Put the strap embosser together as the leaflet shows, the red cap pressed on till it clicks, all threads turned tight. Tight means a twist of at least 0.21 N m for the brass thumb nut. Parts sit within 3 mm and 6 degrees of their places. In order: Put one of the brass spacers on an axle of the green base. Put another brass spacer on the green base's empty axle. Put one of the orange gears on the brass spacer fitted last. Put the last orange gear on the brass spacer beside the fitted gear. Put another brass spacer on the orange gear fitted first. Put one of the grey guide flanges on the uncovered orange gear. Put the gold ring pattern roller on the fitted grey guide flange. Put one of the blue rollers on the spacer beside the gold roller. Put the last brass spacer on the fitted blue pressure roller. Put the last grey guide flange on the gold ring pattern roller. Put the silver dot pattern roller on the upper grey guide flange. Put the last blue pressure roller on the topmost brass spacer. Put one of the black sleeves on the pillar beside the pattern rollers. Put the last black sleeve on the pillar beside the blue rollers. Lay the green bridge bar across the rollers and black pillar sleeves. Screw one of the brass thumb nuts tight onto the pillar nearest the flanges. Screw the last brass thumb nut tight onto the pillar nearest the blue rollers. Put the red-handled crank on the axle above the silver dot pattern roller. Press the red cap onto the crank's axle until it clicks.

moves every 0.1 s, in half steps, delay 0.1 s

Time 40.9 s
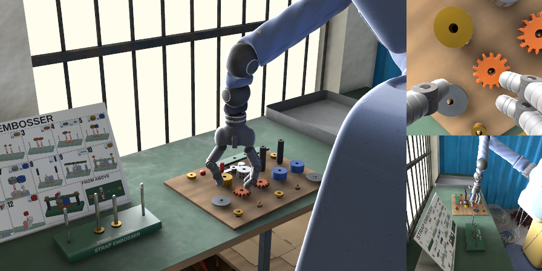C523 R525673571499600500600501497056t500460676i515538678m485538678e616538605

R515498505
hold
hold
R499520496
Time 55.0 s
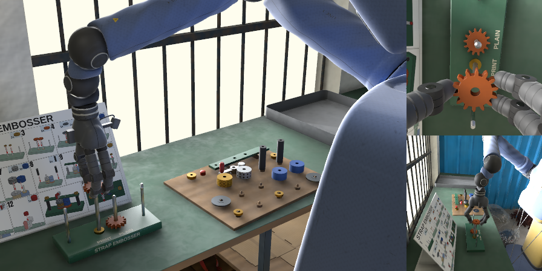C523 R431650522500600500558500418043t500466676i515532678m485531678e531532558

hold
hold
hold
R502498498
R504498497
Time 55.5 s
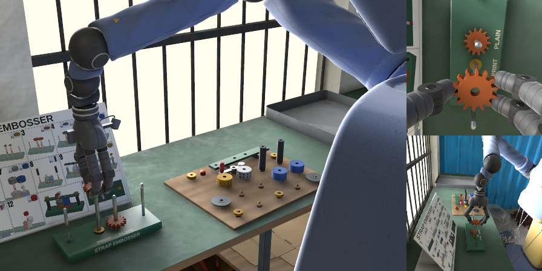C523 R432650522500600500558500418043t500466676i515532678m485531678e531532558

hold
hold
hold
R499512496500496500500
R501526494500494500500
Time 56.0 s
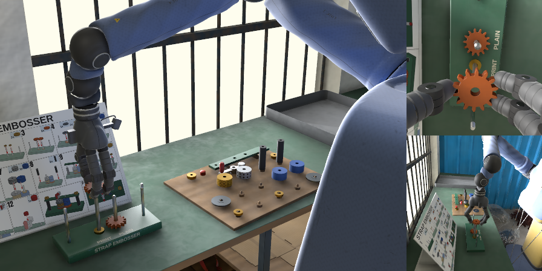C523 R432651522500600500559500419043t500466676i515532678m485531678e531532559

R501536494
R500540498
R502558498
R502576498
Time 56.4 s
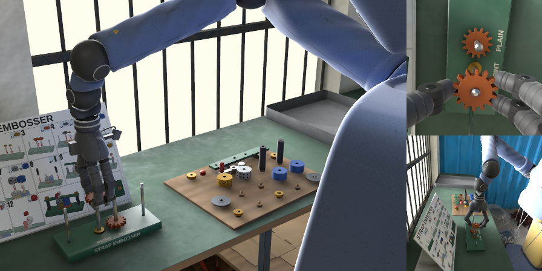C523 R432663521500600500560500420043t500466676i515532678m485531678e529538560

R501582496e479552508
R499578496e481548505
R502556498
R502534498
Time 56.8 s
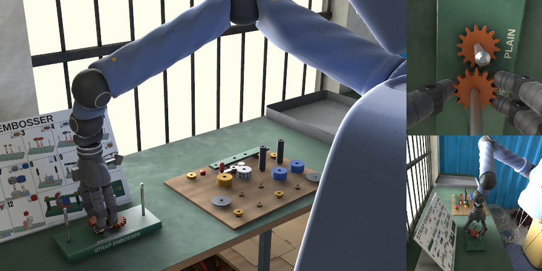C523 R432677521500600500560500420043t500466676i515532678m485531678e525548562

R502514498
hold
hold
Rt500504499i500497500m500497499
R500496498t500501500i500500501m500499500
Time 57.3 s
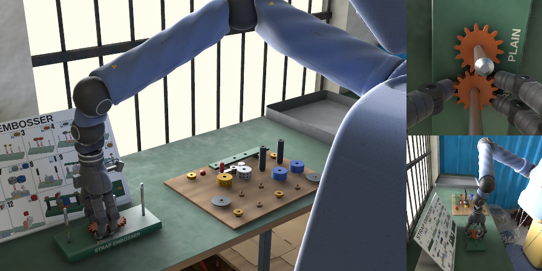C523 R432678521500600500560500420043t500466676i515532678m485531678e524549562

R500480498t500498500i500502500m500502500
R500456498t500497500i500503500m500503500
R502422498t500496500i500504499m500504500
R504396497
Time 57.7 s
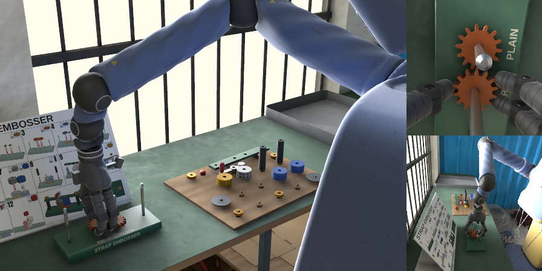C523 R432670521500600500560500420049t500463676i515535678m485534678e527544562

R513388504i500503500m500504500e531434491
R527400516e541438501
R561444536e559460536
R595496555e575488568
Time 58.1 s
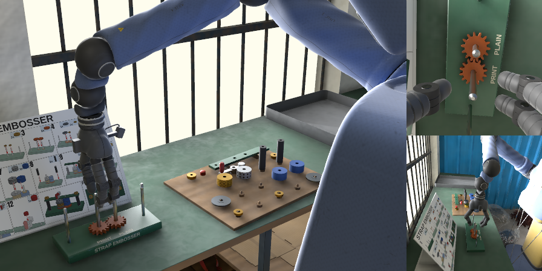C523 R436651524499600500560501420053t500461676i515537678m485538678e537531564

R613522568e585504583
R615524567500502498500e591506580
R615522563e592506573
R614522557e593508567
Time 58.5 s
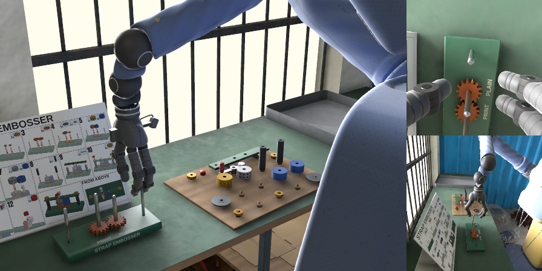C523 R459655538499600500559500419054t500461676i515537678m485538678e557531581

R613522555e597510564
R615522553e600510560
R618522550e603510555
R622522548500502498500e606512550
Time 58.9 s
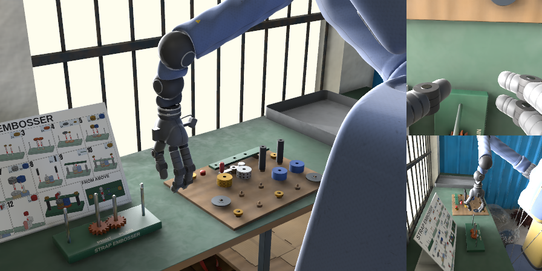C523 R484661550499600500559500419054t500461676i515537678m485538678e579532594

R621520542e610514546
R620520538e610516540
R622522534e612520535
R625522531e617522532
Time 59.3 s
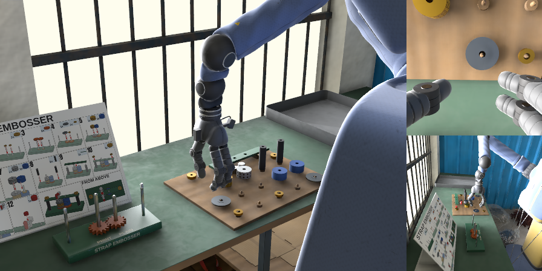C523 R513666560499600500558500419054t500461676i515537678m485538678e603535602

R625522529502502498500e621522528
R624520527e621526521
R620520526e625530517
R612518523e619530510
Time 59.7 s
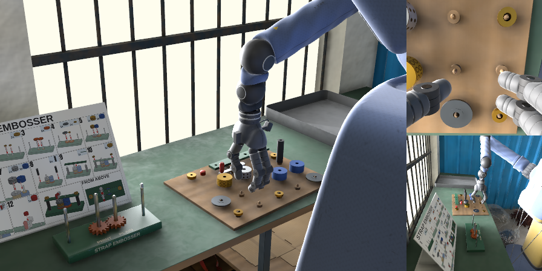C523 R537671566499600500558501418054t500461676i515537678m485538678e630540607

R586514515e594526506
R559508510e565520503
R527504503e533510502
R508500501e512504500
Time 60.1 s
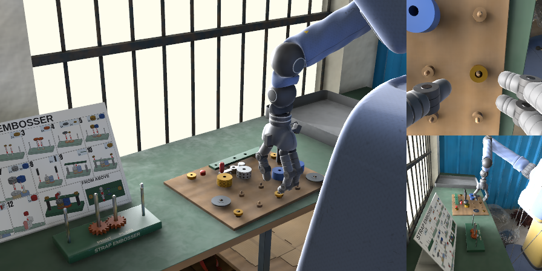C523 R553674570499600500558500418054t500461676i515537678m485538678e645544607

hold
hold
hold
hold
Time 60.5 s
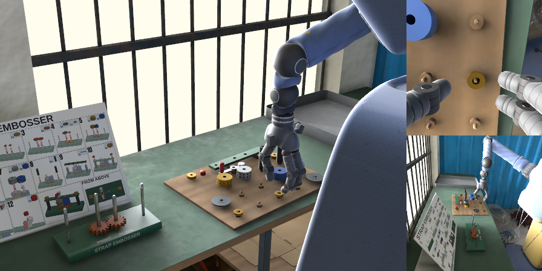C523 R554674570500600500558500418054t500461676i515537678m485538678e645544607

hold
R497496496
hold
hold
R500498498
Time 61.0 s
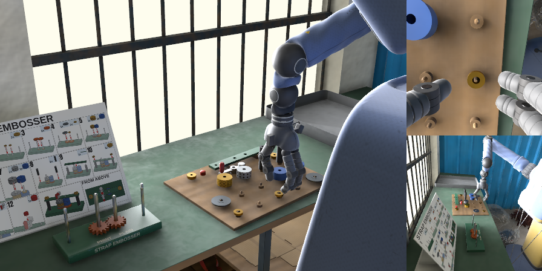C523 R554674570500600500558500418054t500461676i515537678m485538678e644544607

hold
R500510498t500508500i500492500m500491500
R499530496t500501500i500499500m500499500
R499542496t500504499i500497499m500497499
R500538498t500505500i500495500m500495500e504558522
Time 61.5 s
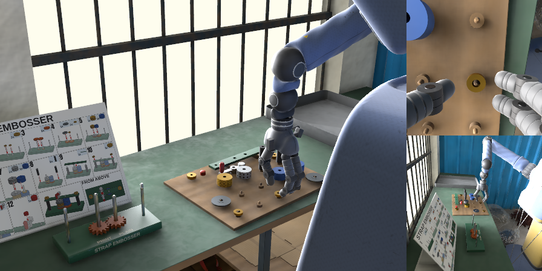C523 R553680570500600500558500418047t500465676i515534678m485535678e642547609

R502524498t500504500i500495500m500495500e514558520
R502510498t500504500e512532510
Rt500504500i500495500m500495500e507510503
Rt500500501i500499500m500499500
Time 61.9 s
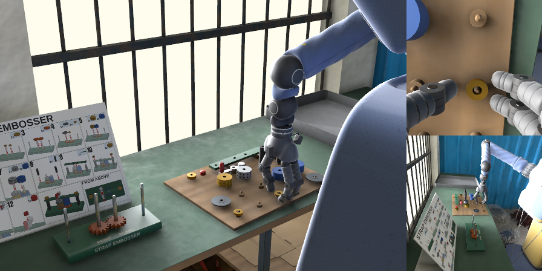C523 R554682570500600500558500418038t500469676i515529678m485530678e643554611

Rt500503500i500498500m500497500
Rt500506499i500496499m500495499
R502500498t500507498i500495499m500494499
R501498496
Rt500504499i500497499m500497499
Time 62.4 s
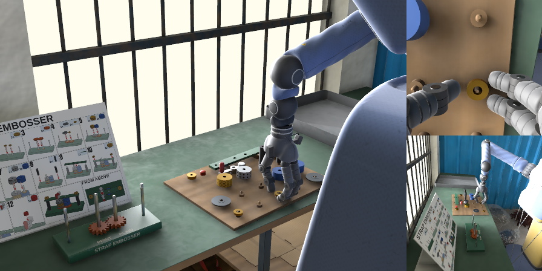C523 R554683570500600500558500418025t500476675i515524677m485524677e643554611

Rt500502500i500497500m500497500
hold
Rt500498502i500500501m500500501
R500498498t500501502i500498501m500498501
Ri500497501m500497501
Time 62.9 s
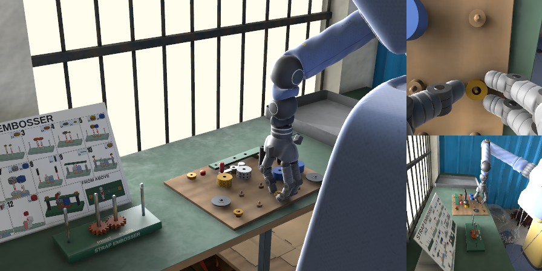C523 R554682570500600500558500418022t500477676i515522678m485522678e643554611

Rt500503501
Rt500504500i500495500m500496500
Rt500505500i500495500m500495500
Rt500500499i500500499m500495500
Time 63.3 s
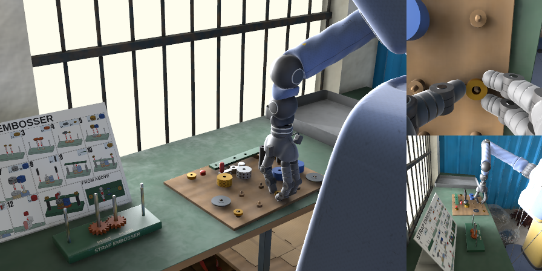C523 R553682570500600501558501418016t500480677i515517678m485518678e643554611

Rt500503499i500499499m500499499
R501496496t500506497i500497498m500498498
R500486498t500507498i500496499
R495468497m500497499
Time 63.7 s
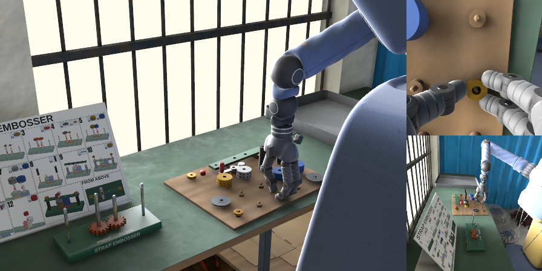C523 R554681570500600500558500418014t500481676i515518678m485518677e643553611

R491452493t500504499i500495499
R467448483e478466492
R428454472e428460492
R398462461e391462493
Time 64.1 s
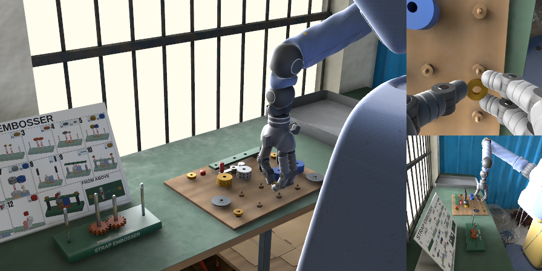C523 R546672567500600500558500418014t500481676i515517678m485517678e636546609

R383466456t500502499i500497499m500498499e381468490
R383470456t500503499e382472484
R385470455e385478480
R385470455t500504499e390482477
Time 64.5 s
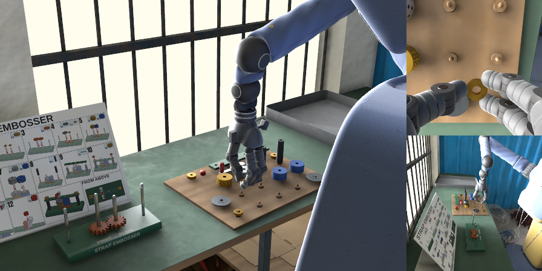C523 R521666558501600500558500418014t500481676i515517678m485517677e609539605

R385470455i500496499e394484472
R380468454e395486468
R380468454t500505498m500497499e398488463
R383470456t500503499i500497499m500499500e402490460
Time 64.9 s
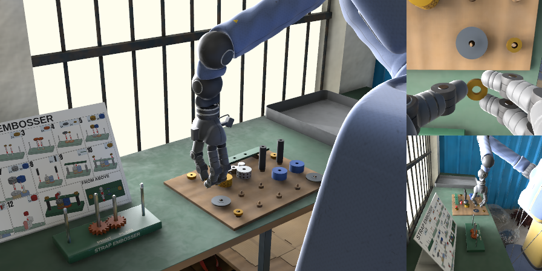C523 R496659549501600500558500418014t500481676i515517678m485517677e584535597

R385470455m500498500e403492456
R385470455e406492451
R385472455i500496498e408494447
R382470454t500504498m500497499e409496443
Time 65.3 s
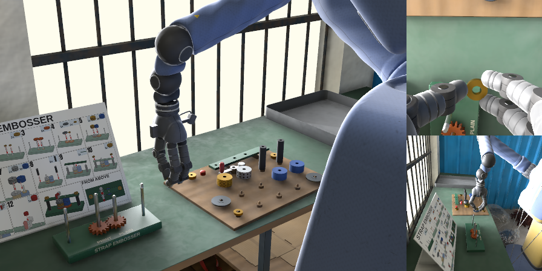C523 R471654540501600500558499418014t500481676i515517678m485518678e563532585

R382470454e408498439
R387478455t500504499m500498499e412504438
R393492458t500504499e416512439
R419512467m500497499
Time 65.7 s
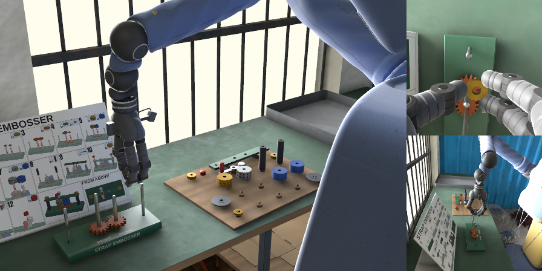C523 R447649531501600500558499418014t500481676i515517678m485517678e544532571

R456532483
R487534494
hold
R502502498i500497499m500498499
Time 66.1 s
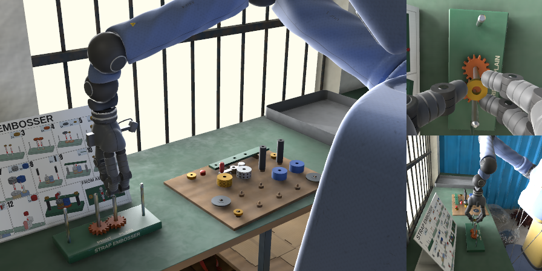C523 R441655529501600500558500418014t500481676i515517678m485517678e538536569

hold
hold
hold
R500512498
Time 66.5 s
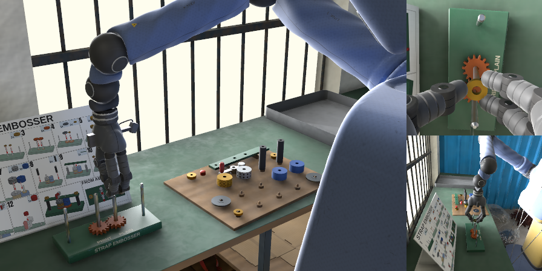C523 R441655529500600500558500418014t500481676i515517678m485517677e538536569

R502526498
R501536496
R499540496
R501554496
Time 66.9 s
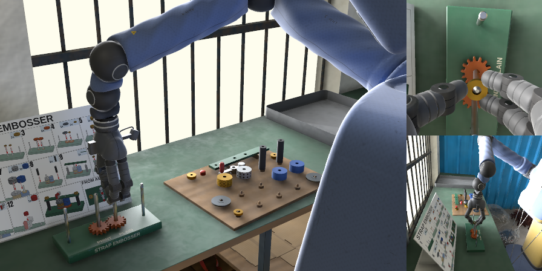C523 R441662529500600500558500418014t500481676i515517678m485517677e536541570

R502564498t500503499m500499500e485540509
R502556498e487534506
R500536498e490526504
R500514498m500497499e496514503
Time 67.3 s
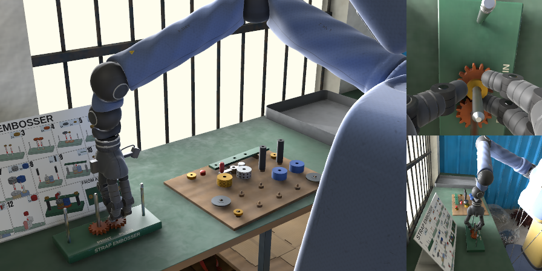C523 R441674529500600500558500418014t500481676i515517678m485518678e534547571

Rm500498499
hold
hold
hold
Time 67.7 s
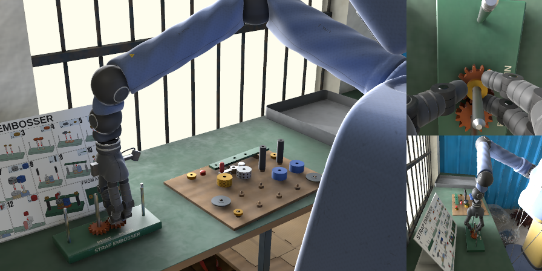C523 R441674529500600500558500418014t500481676i515517678m485517677e534548571

R500498498500498500500t500502500i500498500m500499500
R500496498t500501500i500499500
R499482496t500499500i500501500m500501500
R499462496t500498500i500502500m500502500
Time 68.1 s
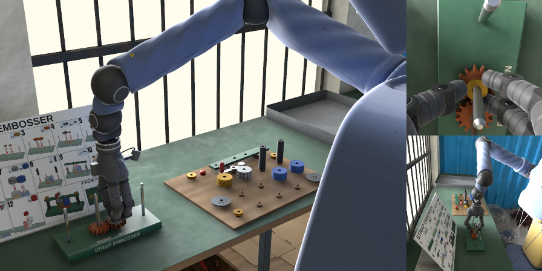C523 R441673529500600500558500419016t500480677i515518678m485518678e534547571

R502432498t500497500i500503500m500504500
R506412501t500496500i500504500m500505500
R535430512t500488500i500512500m500512500
R568464527t500481500i500520500m500519500e559472536
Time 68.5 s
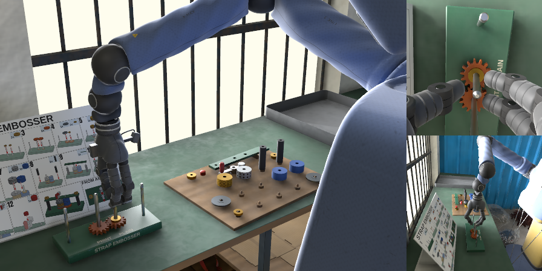C523 R446658531500600500558500419033t500471677i515526678m485527678e540538572

R592498541500502500500t500482500i500518500m500518500e575488556
R603518545i500512500e580502565
R610528546e585512566
R610528546e586514562
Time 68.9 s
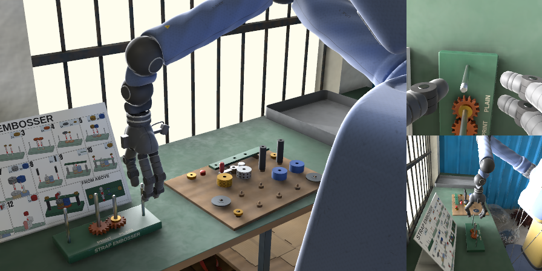C523 R468662541499600500558501418062t500457677i515541678m485541678e557537585

R610528546e588516560
R610528546e591516555
R610528546e592516551
R607526544e595518546
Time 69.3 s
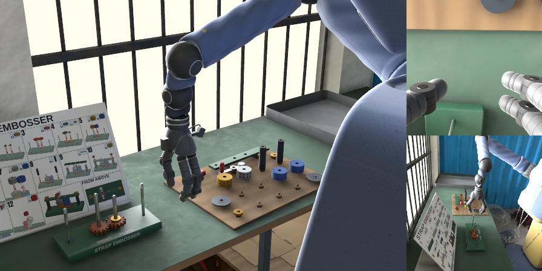C523 R488668550499600500558501418063t500457677i515542678m485542678e577539597

R603524543e595518542
R594524538e585520536
R572518530500502498500e568516527
R548512520
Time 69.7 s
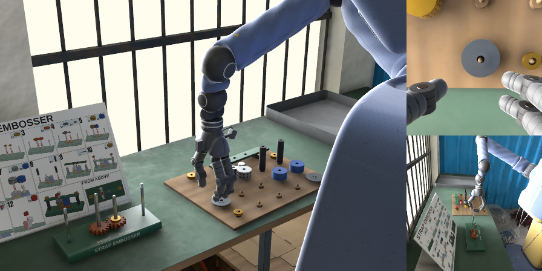C523 R508673559499600500557501418063t500457677i515542678m485542678e596543604

R524504508
hold
hold
hold
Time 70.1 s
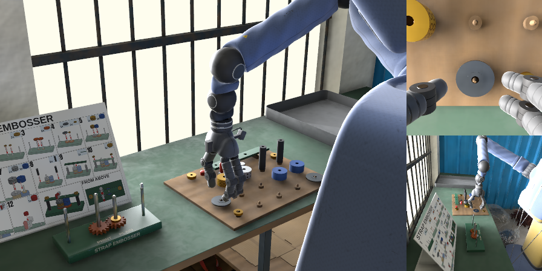C523 R511674560500600500557500418063t500457677i515542678m485542678e599543605

R502520498
R502542498
R500544498
R500532498
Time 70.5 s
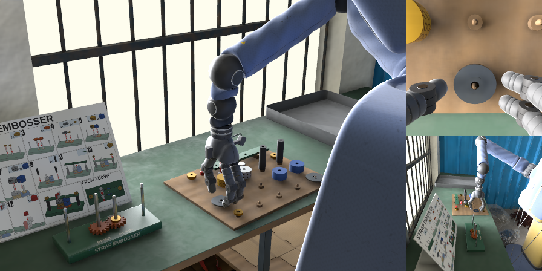C523 R511681560500600500557500418063t500457677i515542678m485542678e597548607

R500516498
hold
hold
R499500496t500505500i500495500m500495500
